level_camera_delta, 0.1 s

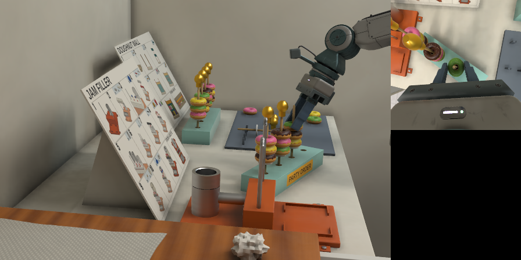R 246 360 1377, -48 87 -10, -11 5 99, 41. Base. Camera 485, 1 27 96, 100 -2 0

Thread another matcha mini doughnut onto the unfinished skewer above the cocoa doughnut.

R500501500500500500515 B500500500
